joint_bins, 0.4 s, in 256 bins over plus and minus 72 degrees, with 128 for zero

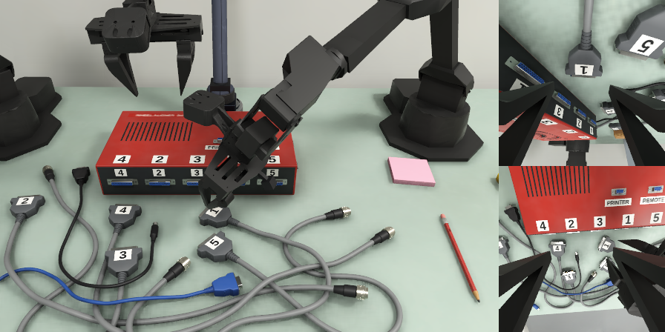R joints 60 17 69 3 93 61, 273 -78 214, -4 3 -100, 1 100 3, 66. L joints 49 33 78 32 63 -84, 331 12 63, -26 -42 -87, 87 -50 -2, 58. Camera 833 50 480, -81 2 -59, 1 100 1

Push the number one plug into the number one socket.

128 128 128 128 128 128 255 128 129 128 129 127 127 226
